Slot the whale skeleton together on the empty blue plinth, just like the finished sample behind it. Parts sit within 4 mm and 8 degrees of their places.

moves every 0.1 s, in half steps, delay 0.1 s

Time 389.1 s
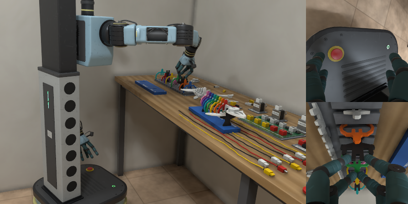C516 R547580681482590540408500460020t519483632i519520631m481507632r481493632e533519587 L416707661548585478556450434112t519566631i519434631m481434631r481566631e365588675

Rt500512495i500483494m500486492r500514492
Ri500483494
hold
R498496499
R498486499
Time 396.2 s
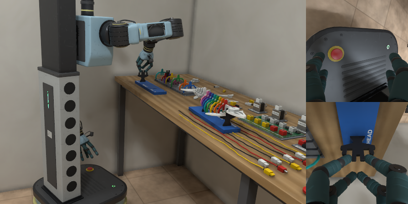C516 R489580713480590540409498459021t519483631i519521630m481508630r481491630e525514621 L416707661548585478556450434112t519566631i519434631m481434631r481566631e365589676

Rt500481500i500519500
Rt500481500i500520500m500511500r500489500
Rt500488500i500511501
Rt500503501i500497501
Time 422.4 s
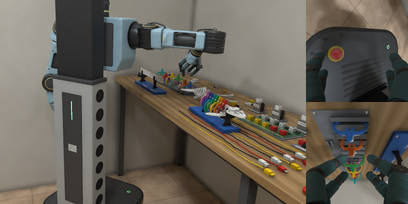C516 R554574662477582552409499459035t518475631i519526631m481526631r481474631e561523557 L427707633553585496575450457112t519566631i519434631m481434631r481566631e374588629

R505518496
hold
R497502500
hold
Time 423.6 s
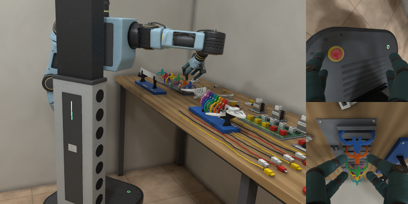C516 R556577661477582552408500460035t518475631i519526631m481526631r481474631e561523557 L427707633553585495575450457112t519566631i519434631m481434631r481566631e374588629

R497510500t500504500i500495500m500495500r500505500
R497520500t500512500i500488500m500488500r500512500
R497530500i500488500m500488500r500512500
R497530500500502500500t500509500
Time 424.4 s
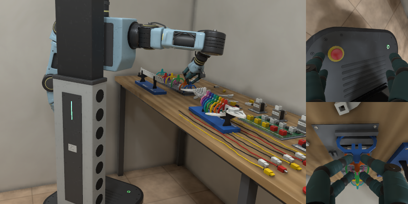C516 R556583661477582553408500460010t518487631i519513631m481511631r481488630e561524558 L427707633553585495575450457112t519566631i519434631m481434631r481566631e374588629

hold
Rt500505499i500494498m500496499r500504499
hold
hold
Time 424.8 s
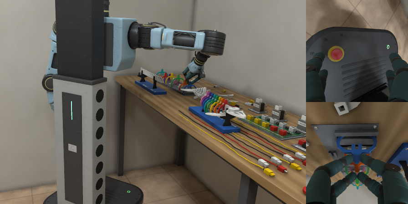C516 R556583661477582553408500460009t518487631i519513631m481507629r481492629e562524558 L427707633553585495575450457112t519566631i519434631m481434631r481566631e374588629

hold
R497488500
R497472500
R493444504
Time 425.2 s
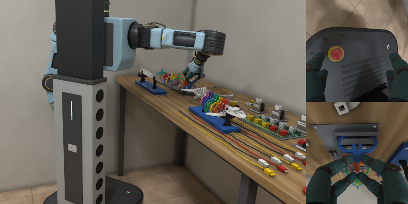C516 R556582661477582553408499460009t518488631i519513631m481507629r481493629e561524558 L427707633553585495575450457112t519566631i519434631m481434631r481566631e374588629

R482422507
R453414518
R423420529
R395436539
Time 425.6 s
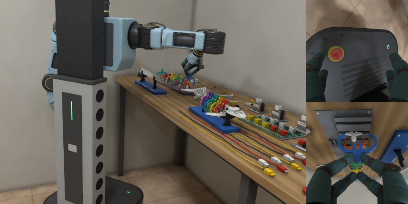C516 R551570663477582553408500461009t518488631i519513631m481507629r481493629e561523558 L427707633553585495575451457112t519566631i519434631m481434631r481566631e374588629

R382452545e515478560
R376462547503498500500e514470571
R374466549
R374468549
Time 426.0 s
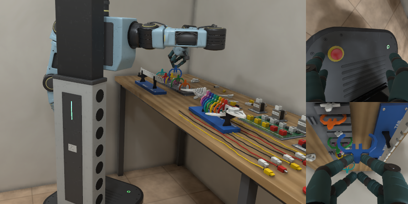C516 R532562671477582553408500460009t518488631i519513631m481507629r481493629e564519567 L427707633553585495575450457112t519566631i519434631m481434631r481566631e375588629

R373470547501500502500
R375480546
R383494544
R413524533e489484584
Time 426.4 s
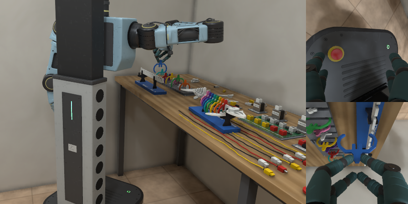C516 R508558680477582553408500460009t518488631i519513631m481507629r481493629e565512589 L427707633553585495575450457112t519566631i519434631m481434631r481566631e374588629

R444546520e492500556
R472552507e496510529
R490540500e500512510
R499522498
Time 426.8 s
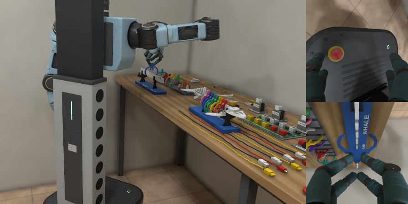C516 R501564683477581553408500460009t518488631i519513631m481507629r481493629e564512596 L427707633553585495575450457112t519566631i519434631m481434631r481566631e374588629

hold
R499502498
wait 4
R500500497
hold
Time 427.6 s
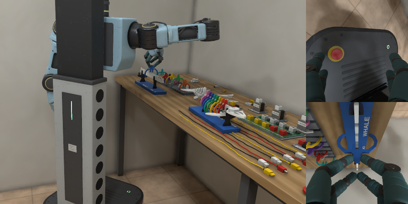C516 R501566683477581553408500460009t518488631i519513631m481507629r481493629e564513597 L427707633553585495575450457112t519566631i519434631m481434631r481566631e374588629

hold
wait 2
R497502500
R497506500
R497510500500502497500
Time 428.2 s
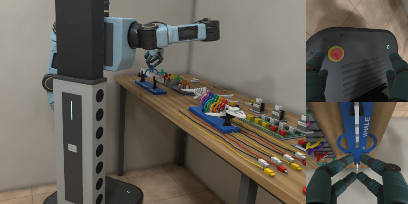C516 R501567683477581553408500460009t518488631i519513631m481507629r481493629e564513597 L427707633553585495575450457112t519566631i519434631m481434631r481566631e374588629

R497512500
R497512500
R499512498500500500500
R499512498
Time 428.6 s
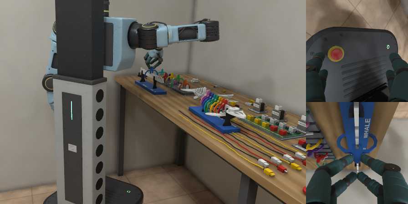C516 R501569683478582554408501461009t518488631i519513631m481507629r481493629e564514598 L427707633553585495575450457112t519566631i519434631m481434631r481566631e374588629

R499512498
R499514498
R499514498
R499514498
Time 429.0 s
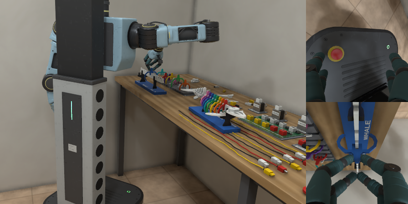C516 R501571683478581553408500461009t518488631i519513631m481507629r481493629e564515598 L427707633553585495575450457112t519566631i519434631m481434631r481566631e374588629

R499512498
hold
hold
hold
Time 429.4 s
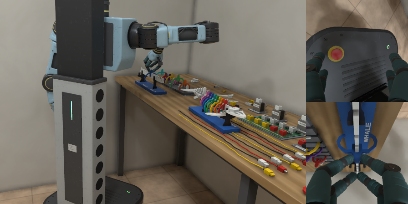C516 R501573683478581553408500461009t518488631i519513631m481507629r481493629e564516598 L427707633553585495575450457112t519566631i519434631m481434631r481566631e374588629

hold
Rt500502499i500497499
Rt500499500i500499500m500499500r500499500
Rt500498500i500502500m500502500r500498500
Rt500496500i500504500m500505500r500495500
Rt500490500i500511500m500512501r500489501
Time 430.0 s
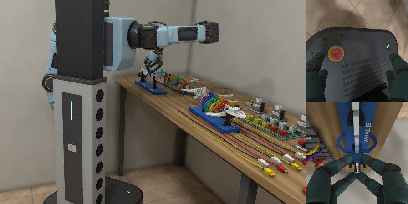C516 R501573683478581553408500461012t518486631i519514631m481508629r481491629e564516598 L427707633553585495575450457112t519566631i519434631m481434631r481566631e374588629

Rt500487500i500514500m500517502r500484502
Ri500510500m500515502r500486502
Rr500490501
Rm500506500
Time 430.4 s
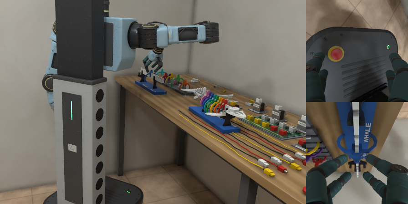C516 R501573683478581553408500461036t518474631i519526631m481523631r481477631e564516598 L427707633553585495575450457112t519566631i519434631m481434631r481566631e374588629

Rr500497500
R499492498
R499482498
R514472491499496498500
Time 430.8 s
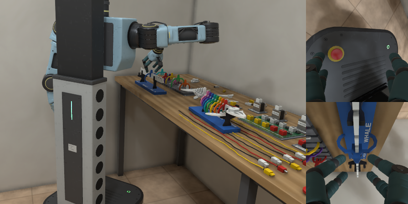C516 R501573683478581553408500461038t518473631i519527631m481527631r481474631e564515598 L427707633553585495575450457112t519566631i519434631m481434631r481566631e374588629

R538468480496492498500
R569472464492484496500
R594482451488476495500
R611494443485468491500
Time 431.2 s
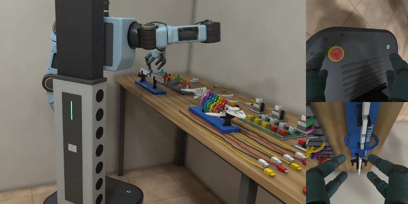C516 R506569681476583551410501457038t518473631i519527631m481527631r481473631e565515592 L427707633553585495575450457112t519566631i519434631m481434631r481566631e374588629

R618500442484462490500
R620502441483456488500e497504440
R621504442480452485500
R619502444480450482500
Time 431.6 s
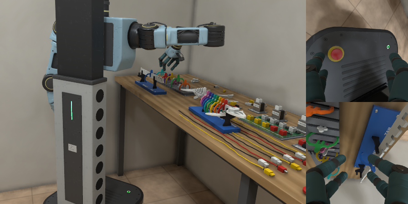C516 R529568669471589536423501437038t518473631i519527631m481527631r481473631e565517576 L427707633553585495575450457112t519566631i519434631m481434631r481566631e374588629

R619504444481448480500
R619504444483446476500
R619504444483444473500
R621504445484442471500
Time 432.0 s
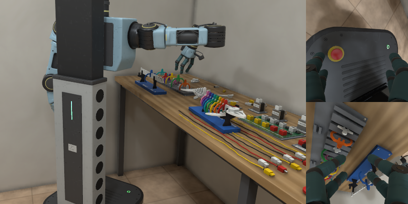C516 R549569660474595518446501416038t518473631i519527631m481527631r481473631e565517573 L427707633553585495575450457112t519566631i519434631m481434631r481566631e374588629

R621502445486442470500
R619504444487440469500
R620504441491442466500
R620504441493442467500
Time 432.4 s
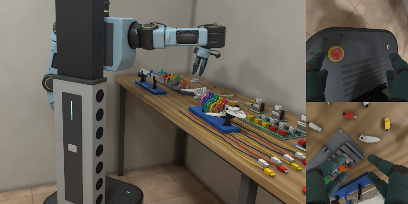C516 R568570651484599505473501404038t518473631i519527631m481527631r481473631e565518573 L427707633553585495575450457112t519566631i519434631m481434631r481566631e374588629

R620504441497444468500
R617512441499446470500
R614524440502450470500
R604544444503454472500
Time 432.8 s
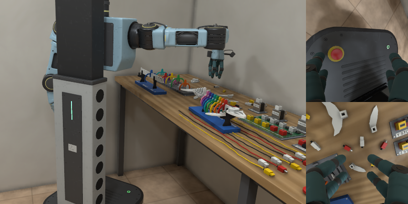C516 R591572640502600501510501401038t518473631i519527631m481527631r481473631e564520567 L427707633553585495575450457112t519566631i519434631m481434631r481566631e374588629

R589568451504458476500
R565584465504464479500
R538586480504472483500
R517574489504482489500
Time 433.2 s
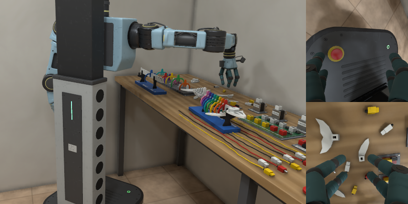C516 R605581633513599505532500405038t518473631i519527631m481527631r481473631e563522562 L427707633553585495575451457112t519566631i519434631m481434631r481566631e374588629

R505554496
R500532497
R499514498500500497500
hold
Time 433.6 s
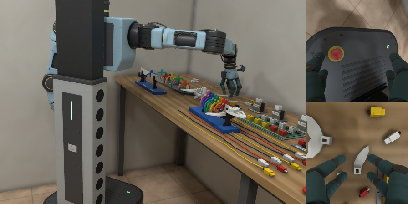C516 R607592632517598507539500408038t518473631i519527631m481527631r481473631e563523561 L427707633553585495575450457112t519566631i519434631m481434631r481566631e374588629

hold
R497498500
hold
hold
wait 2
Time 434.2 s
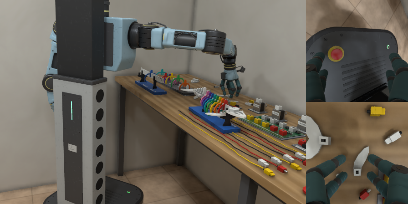C516 R607593632518598507539500408038t518473631i519527631m481527631r481473631e563523561 L427707633553585495575450457112t519566631i519434631m481434631r481566631e374588629

R496498501
hold
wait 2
R499508498t500505500i500494500m500496500r500505500
R497520497
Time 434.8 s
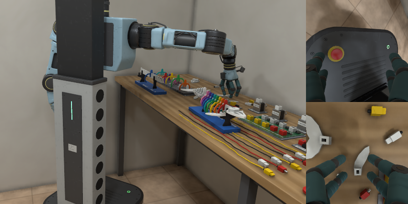C516 R607593632518598507539500408037t518473631i519526631m481527631r481474631e563523561 L427707633553585495575450457112t519566631i519434631m481434631r481566631e374588629

R497530497t500505500m500496500r500505500
R497530497t500506500i500494500m500496500r500505500
R499522498t500505500i500494500m500496500r500505500
Rt500506500i500494500m500496500r500505500
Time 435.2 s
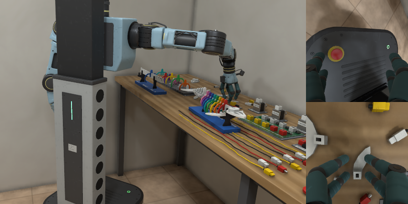C516 R607598631517598507539500408022t518480631i519519631m481522631r481480631e563524562 L427707633553585495575450457112t519566631i519434631m481434631r481566631e374588629

Rt500506500i500494500m500496500r500505500
Rt500506500i500494500m500496500r500505500
Rt500506500i500494500m500496500r500505500
Rt500506500i500494500m500496500r500505500
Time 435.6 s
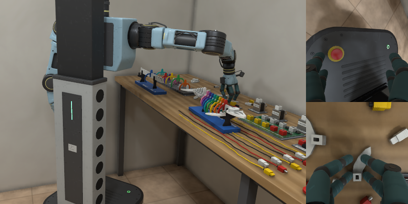C516 R607599631518598507539500408009t518487631i519512631m481518631r481485631e563524562 L427707633553585495575450457112t519566631i519434631m481434631r481566631e374588629

Rt500506500i500494500m500496500r500505500
Rt500506500i500494500m500501500r500501500
Rt500501499i500498499m500499499r500502499
Rt500498499i500502499m500493500r500508497
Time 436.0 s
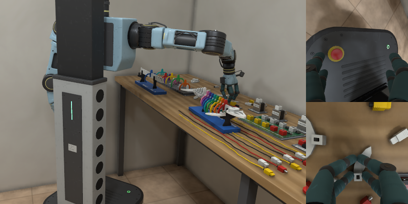C516 R607598631518598507539500408000t518493632i519507632m481517631r481487632e563524562 L427707633553585495575450457112t519566631i519434631m481434631r481566631e374588629

Rt500497500m500487496r500513495
Ri500502500m500487495
hold
hold
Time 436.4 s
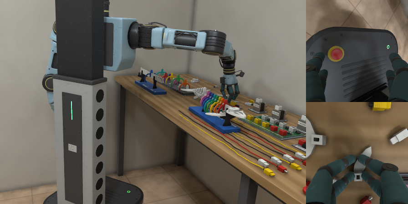C516 R607598631518598507539500408003t518490631i519509631m481516631r481488631e563524562 L427707633553585495575450457112t519566631i519434631m481434631r481566631e374588629

hold
hold
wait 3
R497486500
R497470500
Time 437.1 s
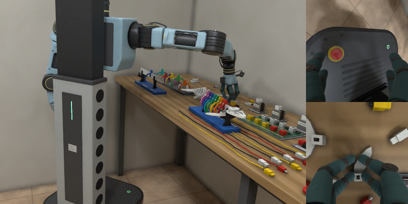C516 R607598631518598507539500408004t518490631i519510631m481516631r481488631e563524562 L427707633553585495575450457112t519566631i519434631m481434631r481566631e374588629

R497442500503500500500
R494418499
R487392506504500502500
R473382517504500502500
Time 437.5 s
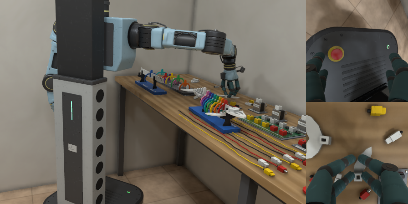C516 R607589632517598508539501408004t518490631i519510631m481516631r481488631e562523559 L427707633553585495575450457112t519566631i519434631m481434631r481566631e374588629

R451386535504498502500
R429404553505500503500
R410434566505500503500
R397460576507500505500
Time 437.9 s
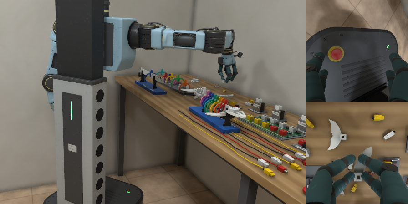C516 R598570638516598512539505408004t518490631i519510631m481516631r481488631e563521561 L427707633553585495575450457112t519566631i519434631m481434631r481566631e374588629

R391480582508500504500
R388492581508500504500
R387496583508500504500e509484555
R387496583509498505500
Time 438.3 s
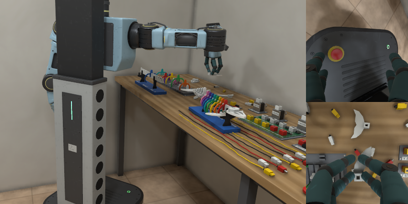C516 R580567652515598516539509408004t518490631i519510631m481516631r481488631e565520569 L427707633553585495575451457112t519566631i519434631m481434631r481566631e374588629

R387496583509498505500
R388496581509498505500
R387498580509500505500
R388496581509500505500
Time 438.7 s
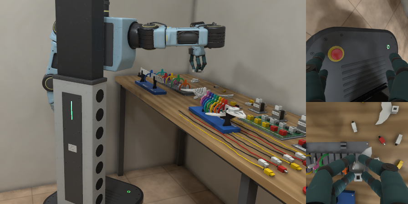C516 R564567664513597520539514409004t518490631i519510631m481516631r481488631e566517578 L427707633553585495575450457112t519566631i519434631m481434631r481566631e374588629

R388498581509500505500
R388498581509498505500e487484591
R388498581511498504500
R388496581511500504500
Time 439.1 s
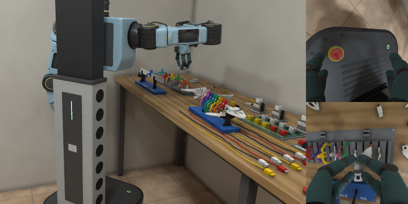C516 R543566681510596525539520410004t518490631i519510631m481516631r481488631e564515597 L427707633553585495575450457112t519566631i519434631m481434631r481566631e374588629

R388496581511500504500
R388496581509500505500
R388498581509500505500
R390502580508500504500e442494597
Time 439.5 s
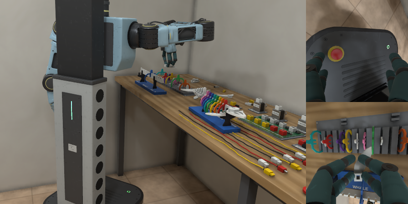C516 R526566693508595530538525411004t518490631i519510631m481516631r481488631e559514610 L427707633553585495575450457112t519566631i519434631m481434631r481566631e374588629

R393514577508498504500
R400528574507498502500
R423546558507500502500
R448556537
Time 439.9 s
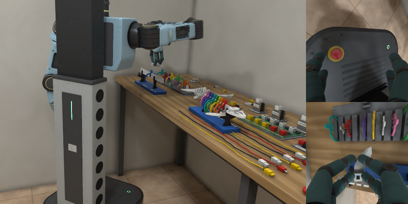C516 R506569708506594533538529412004t518490631i519510631m481516631r481488631e546515630 L427707633553585495575450457112t519566631i519434631m481434631r481566631e374588629

R476552517
R492540506
R498522501
hold
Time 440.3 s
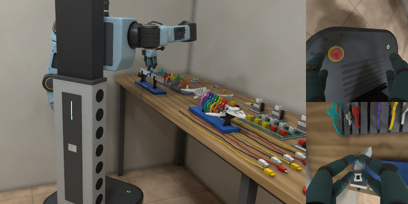C516 R501577712506594535538530412004t518490631i519510631m481516631r481488631e544518633 L427707633553585495575450457112t519566631i519434631m481434631r481566631e374588629

hold
hold
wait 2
R502500496
hold
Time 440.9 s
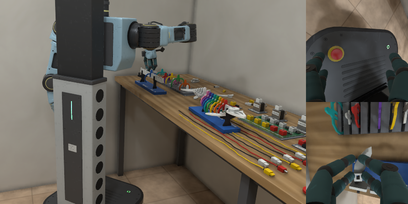C516 R501578712506593535538531413004t518490631i519510631m481516631r481488631e544518633 L427707633553585495575450457112t519566631i519434631m481434631r481566631e374588629

R503500497
hold
R502498499
R500498497
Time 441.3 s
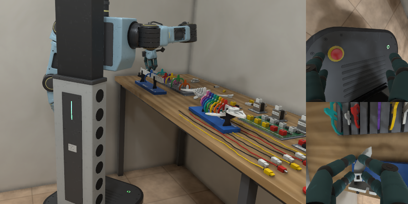C516 R501578712506593535538531413004t518490631i519510631m481516631r481488631e544519632 L427707633553585495575450457112t519566631i519434631m481434631r481566631e374588629

hold
R499500498
R498502501503500500500
R497506503504500499500
R497506500
R499506498502500499500
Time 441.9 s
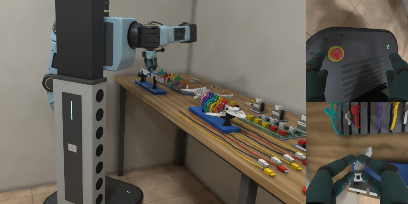C516 R501579713506593536538532413004t518490631i519510631m481516631r481488631e544519632 L427707633553585495575450457112t519566631i519434631m481434631r481566631e374588629

R499504498
R498502501
hold
R497498503
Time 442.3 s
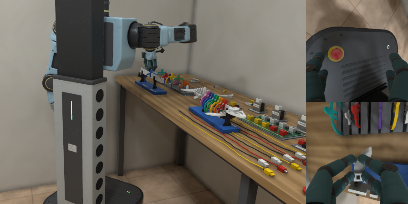C516 R501580713506593537538532413004t518490631i519510631m481516631r481488631e544519633 L427707633553585495575450457112t519566631i519434631m481434631r481566631e374588629

hold
R498500501499500498500
R498500501495500497500
R498500504488500495500
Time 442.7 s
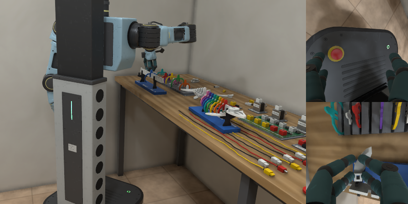C516 R500580713506593536538532413004t518490631i519510631m481516631r481488631e543519633 L427707633553585495575450457112t519566631i519434631m481434631r481566631e374588629

R498500504484500493500
R497500503481500492500
R497500503482500491500
R497500503481500490500
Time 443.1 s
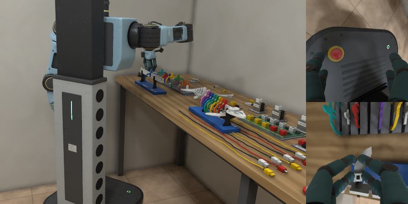C516 R500580714510596527539521410004t518490631i519510631m481516631r481488631e538519637 L427707633553585495575450457112t519566631i519434631m481434631r481566631e374588629

R497500503480500491500
R497502503480500491500
R498504501484500493500
R499506498486500493500
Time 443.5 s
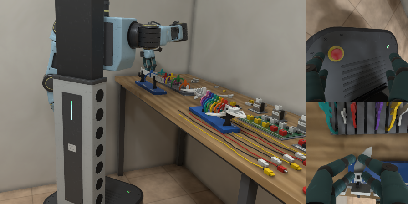C516 R500580714515597517540510409004t518490631i519510631m481516631r481488631e533519641 L427707633553585495575450457112t519566631i519434631m481434631r481566631e374588629

R499508498491500495500
R499508498493500495500
R500510497
R502508499
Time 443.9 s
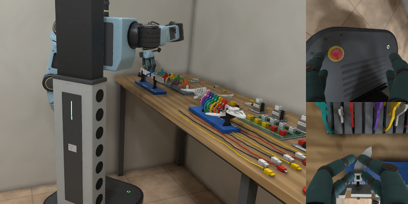C516 R500582714518598510540501408004t518490631i519510631m481516631r481488631e528519644 L427707633553585495575450457112t519566631i519434631m481434631r481566631e374588629

R500506497500500500500
hold
hold
hold
